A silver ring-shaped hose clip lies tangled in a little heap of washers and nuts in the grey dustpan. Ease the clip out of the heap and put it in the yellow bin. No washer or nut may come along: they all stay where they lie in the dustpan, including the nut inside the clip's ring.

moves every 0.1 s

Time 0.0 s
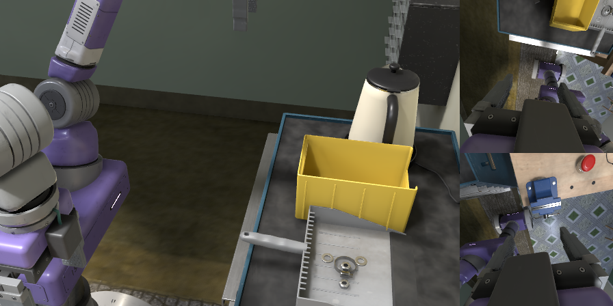C536 R448623346500600500479500402094e387572387 L508603506500600500479500402094e441576518

L500500500500500500493
L502503496
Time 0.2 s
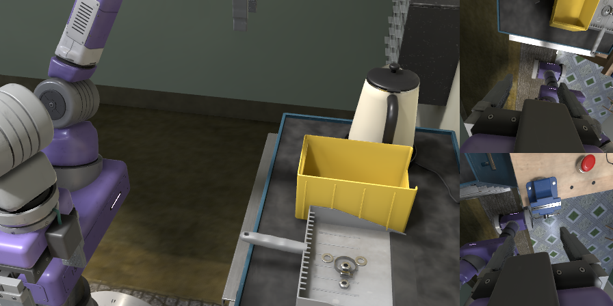C536 R448623346500600500479500402094e387572387 L508603506500600500479500402093e441576518

L504508490500500500486
L509515481500501500500
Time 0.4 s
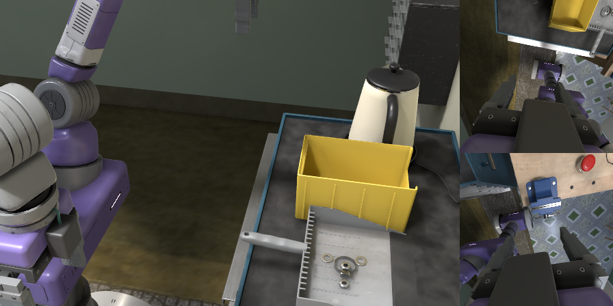C536 R448623346500600500479500402094e387572387 L509605503500600500479500402080e442576517

L514522472499502499493
L518527466498504497500
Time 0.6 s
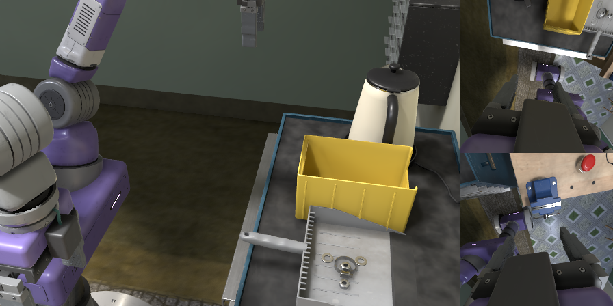C536 R448623346500600500479500402094e387572387 L513611496501600499477499403073e443577516

L520529463498507495493
L521530462497508494500
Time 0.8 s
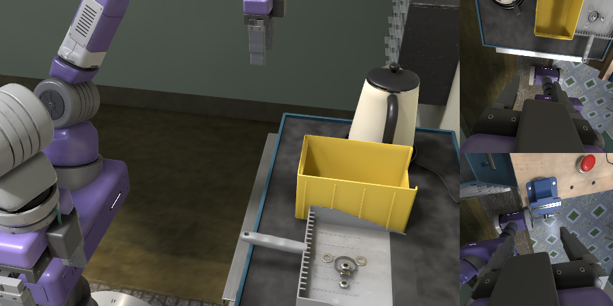C536 R448623346500600500479500402094e387572387 L516616490504600498472499404066e445578514

L522531461496508493493
L522530461496509493500
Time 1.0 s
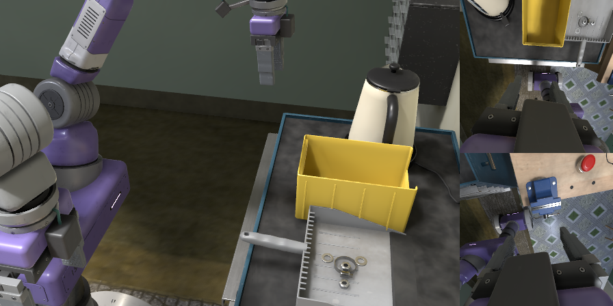C536 R448623346500600500479500402094e387572387 L521623481509599495466498406059e448579512

L522530462497509493500
L522531462497509494500
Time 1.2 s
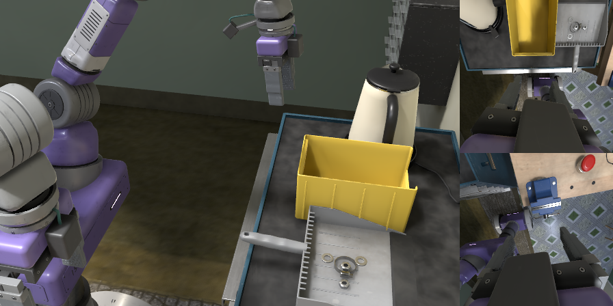C536 R448623346500600500479500402094e387572387 L526629473513599492460498408059e451580509

L521531461497509494500
L521531462496509493500
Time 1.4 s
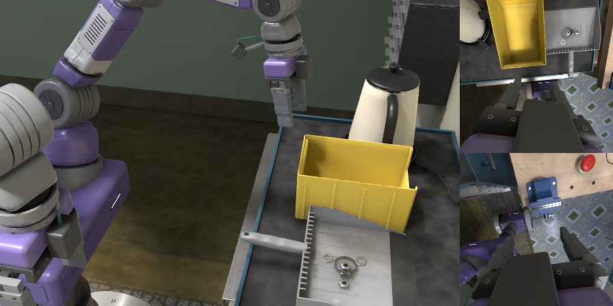C536 R448623346500600500479500402094e387572387 L531636464517598489454498411059e455583506

L521531462496509493500
L521531463497509493500
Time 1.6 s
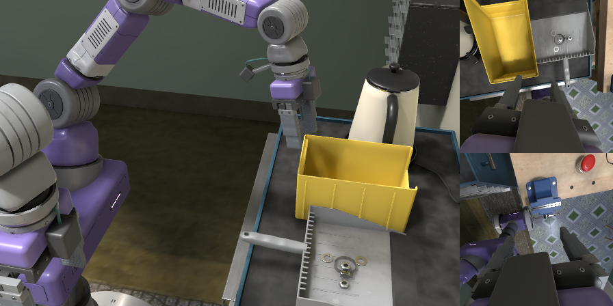C536 R448623346500600500479500402094e387572387 L536645454521596484446498416059e459585503

L521531463497509493500
L520532462497509494500
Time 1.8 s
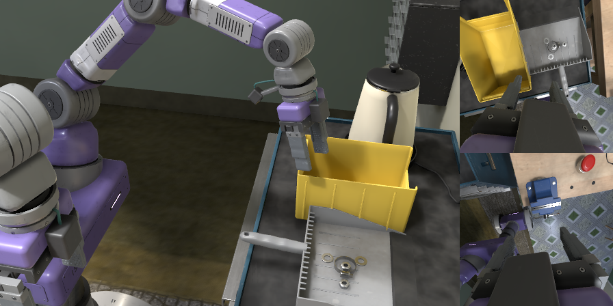C536 R448623346500600500479500402094e387572387 L541652445525595480440499420059e463589499

L520532463497508494500
L520533464497506495500
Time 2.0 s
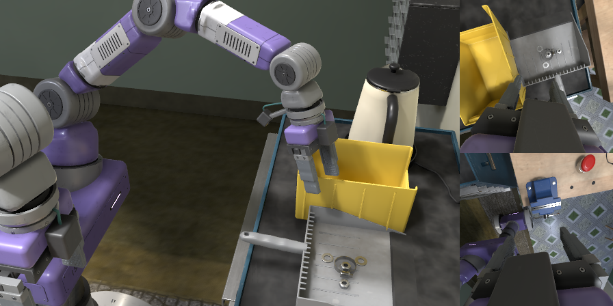C536 R448623346500600500479500402094e386572387 L545659437527593477436500424059e467594495

L518535465
L517536466
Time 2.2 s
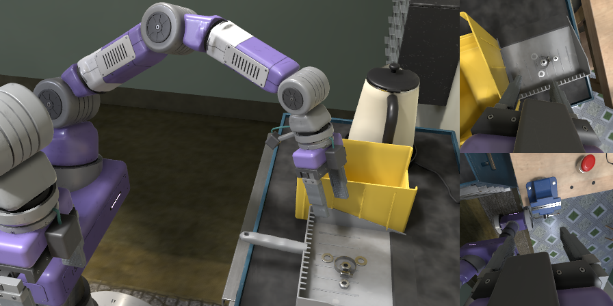C536 R448623346500600500479500402094e386572387 L548665431528593475435500424059e471601489

L516537468
L512535474
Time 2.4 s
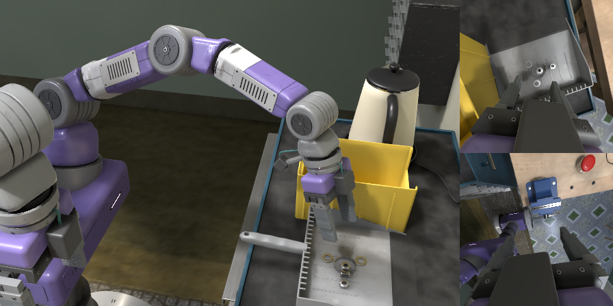C536 R448623346500600500479500402094e386572387 L552674424528593475435500424059e475609482

L507531483
L504522490
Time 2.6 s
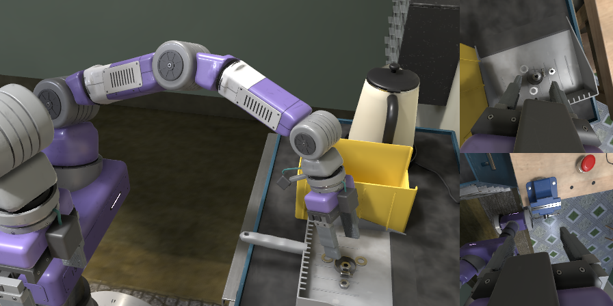C536 R448623346500600500479500402094e387572387 L553682419528593476435500424059e477615478

L502513496
L501506499
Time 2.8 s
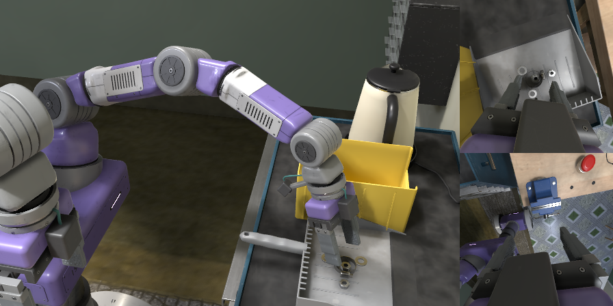C536 R448623346500600500479500402094e387572387 L554684419528593475435500424059e478617476

hold
L500500500
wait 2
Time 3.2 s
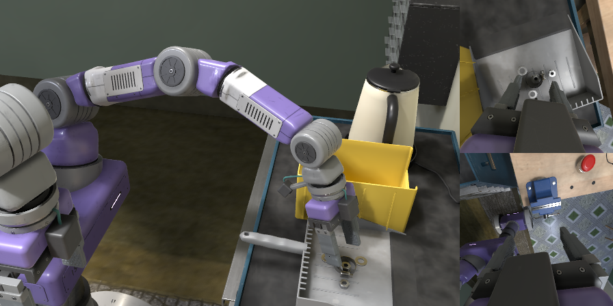C536 R448623346500600500479500402094e387572387 L554684419528593475435500424059e478617476

hold
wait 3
L501504499
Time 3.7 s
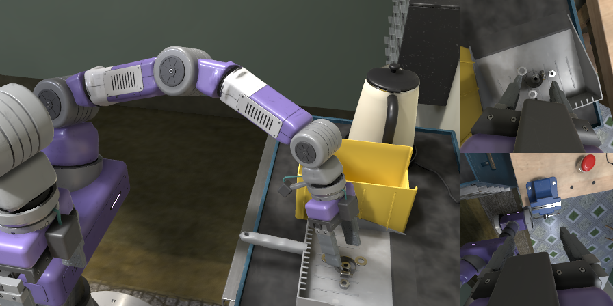C536 R448623346500600500479500402094e387572387 L554685418528593475435500424059e478617476

L503509497
L504513496
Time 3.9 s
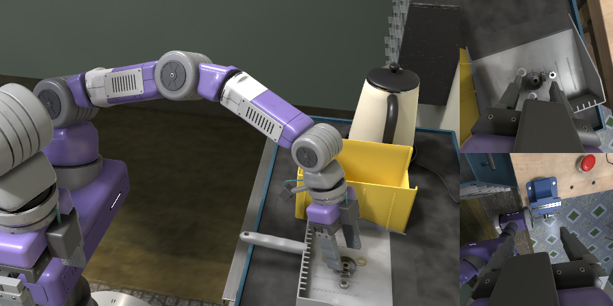C536 R448623346500600500479500402094e387572387 L555687418528593475435500424059e478619475

L504514496
L504512497
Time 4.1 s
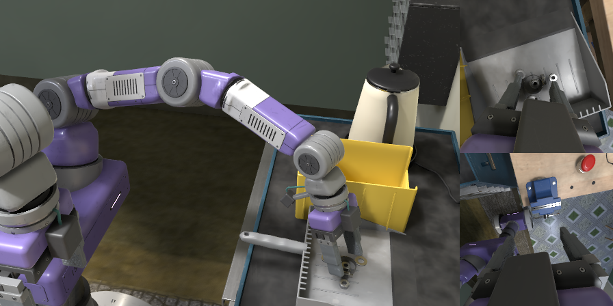C536 R448623346500600500479500402094e387572387 L555690417528593475435500424059e479622474

L503508498
hold
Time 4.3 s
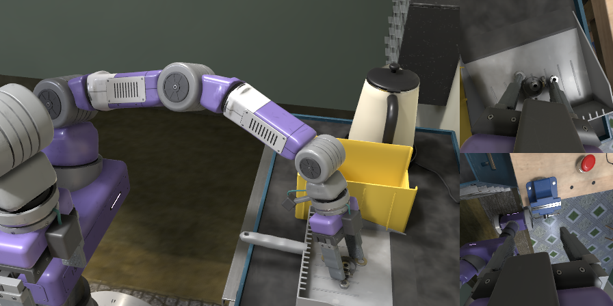C536 R448623346500600500479500402094e387572387 L556691417528593475435500424059e479624473

hold
L500500500500500500497
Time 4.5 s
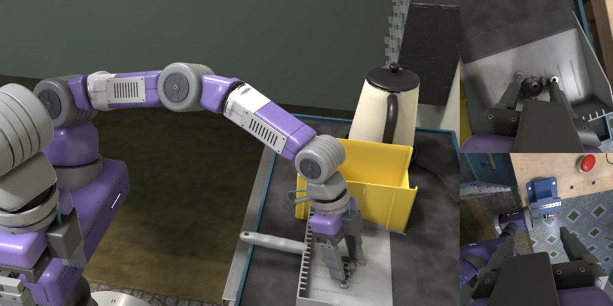C536 R448623346500600500479500402094e387572387 L556692416528593475435500424059e479624473

hold
hold
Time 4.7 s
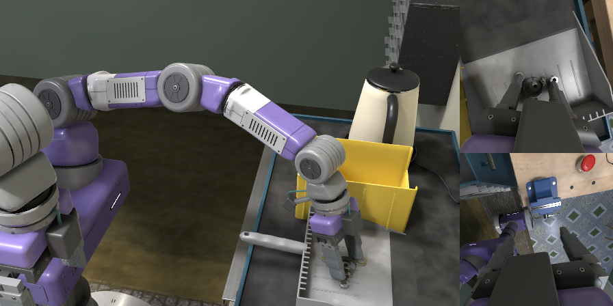C536 R448623346500600500479500402094e387572387 L556692416528593475435500424056e479624473

L500500500500500500497
hold
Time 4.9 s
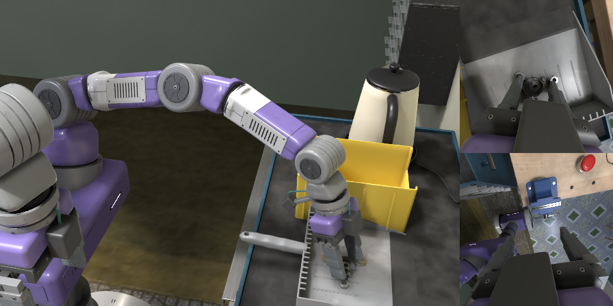C536 R448623346500600500479500402094e387572387 L556692416528593475435500424053e479624473

L500500500500500500497
hold
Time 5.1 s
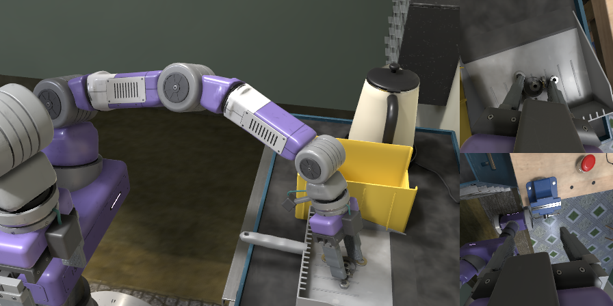C536 R448623346500600500479500402094e387572387 L556692416528593475435500424050e479624473

L500500500500500500497
hold
hold
L500500500500500500497
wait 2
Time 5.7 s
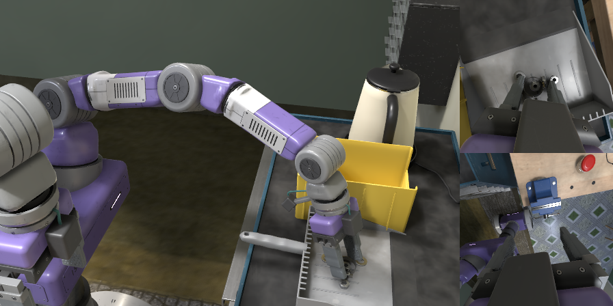C536 R448623346500600500479500402094e387572387 L556692416528593475435500424049e479624473

L500495500
L500489500
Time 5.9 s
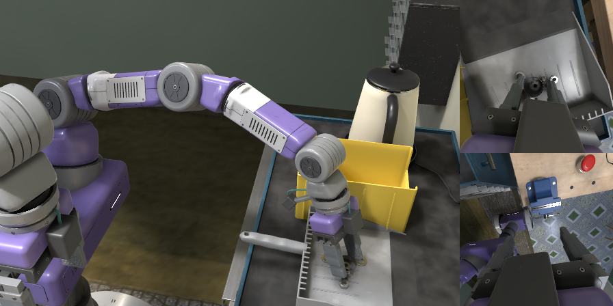C536 R448623346500600500479500402094e387572387 L556690417528593475435500424049e479624473

L500481499
L500477500
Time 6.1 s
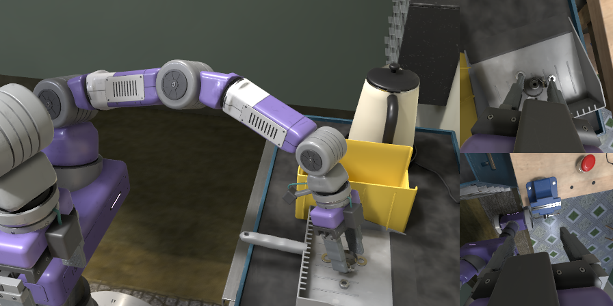C536 R448623346500600500479500402094e387572387 L556687416528593475435500424049e479623473

L500477500
L500481500
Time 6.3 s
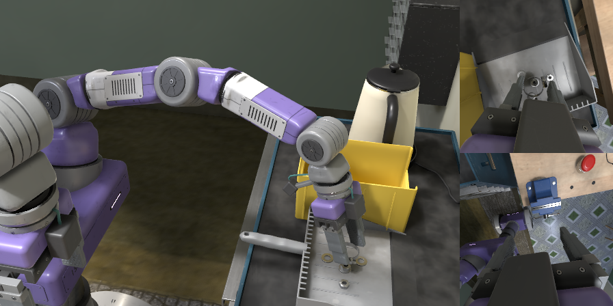C536 R448623346500600500479500402094e387572387 L556681416528593475435500424049e478621473

L500489500
hold
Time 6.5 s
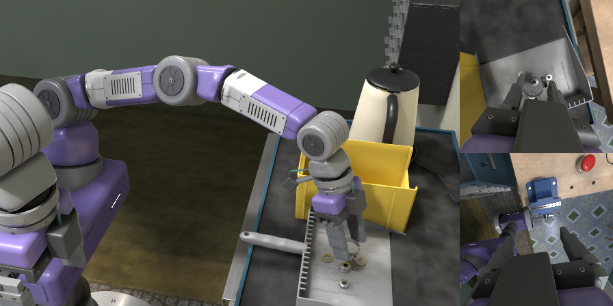C536 R448623346500600500479500402094e387572387 L556679416528593475435500424049e478621473

hold
hold
L500493504
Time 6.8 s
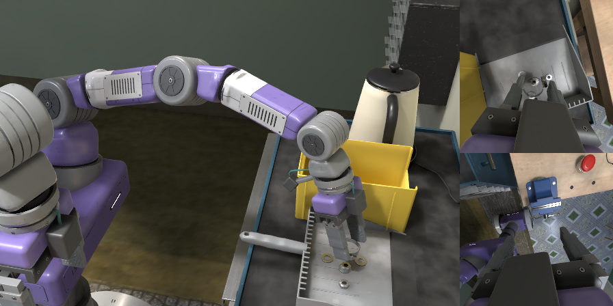C536 R448623346500600500479500402094e387572387 L556679416528593475435500424049e478621473

L501485509
L502475517
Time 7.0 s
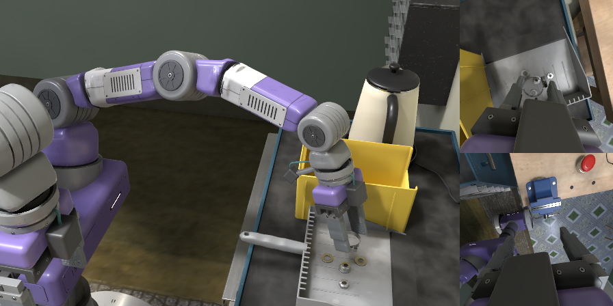C536 R448623346500600500479500402094e387572387 L556675419528593475435500424049e477618474

L504469524500499499500
L508465530499496497500
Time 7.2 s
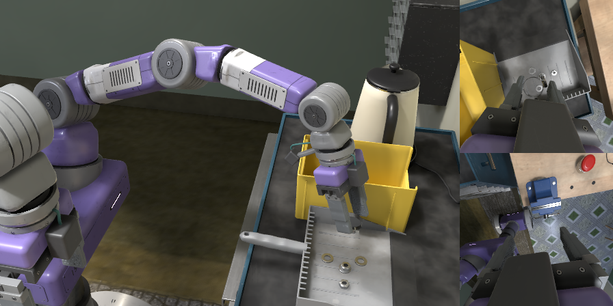C536 R448623346500600500479500402094e387572387 L557669423529593475435500424049e477614478

L511466535498492496500
L516470539498488494500
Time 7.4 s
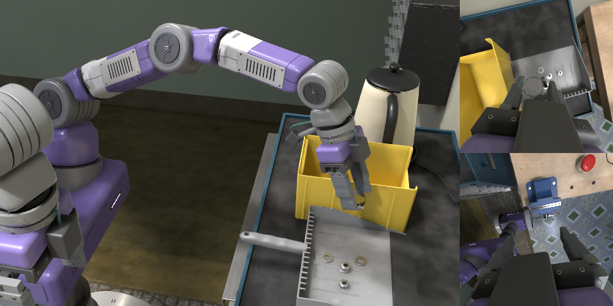C536 R448623346500600500479500402094e387572387 L559661431533591476440501420049e475608483

L521476541497485493500
L525486541497485492500
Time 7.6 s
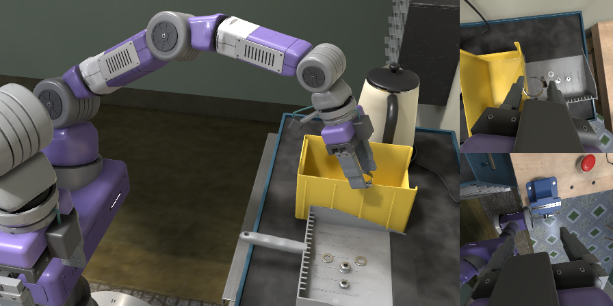C536 R448623346500600500479500402094e387572387 L564656440541589478449502414049e474604488

L530497541497486492500
L532509537498490495500
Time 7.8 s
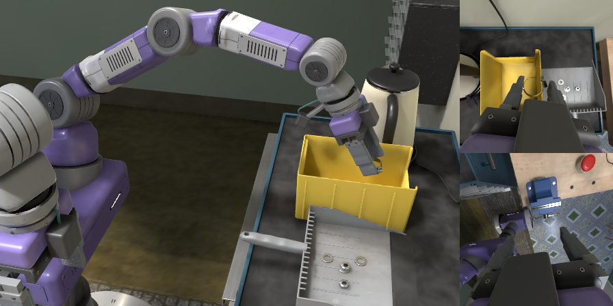C536 R448623346500600500479500402094e387572387 L572655451550585482461503408049e474603491

L532521530499495498500
L527534519500498499500
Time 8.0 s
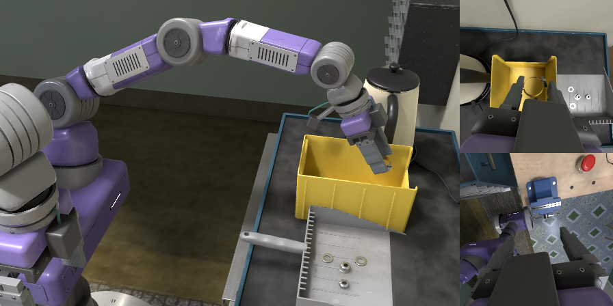C536 R448623346500600500479500402094e387572387 L579661457551584482463503407049e478609493

L521543510
L513547503
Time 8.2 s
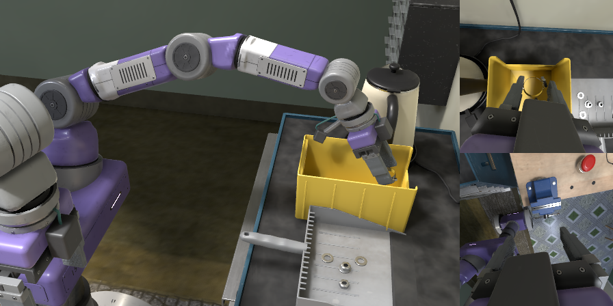C536 R448623346500600500479500402094e387572387 L583671459551584483464503407049e481616492

L507547500
L503540500
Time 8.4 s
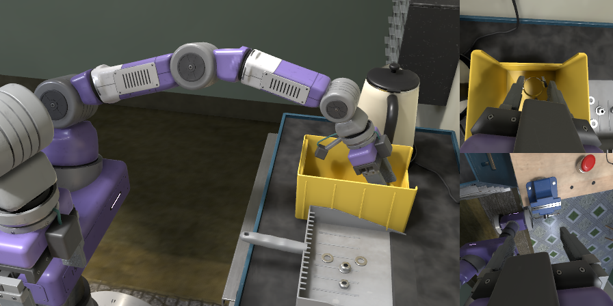C536 R448623346500600500479500402094e387572387 L584681459551584483464503407049e483622492

L501532500
L500521500
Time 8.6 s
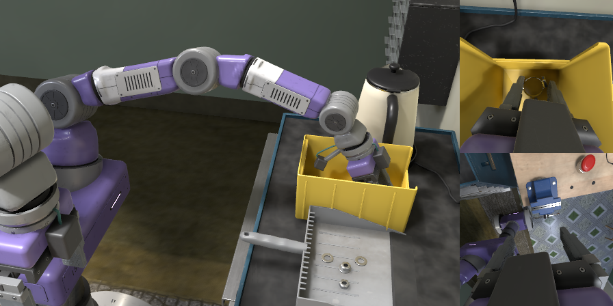C536 R448623346500600500479500402094e387572387 L584688459551584483464503407049e484624492

L500514500
L500506500
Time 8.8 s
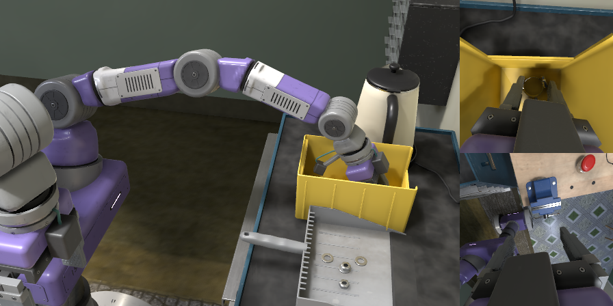C536 R448623346500600500479500402094e387572387 L584690459551584483464503407049e484626492

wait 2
L500500500500500500513
L500500500
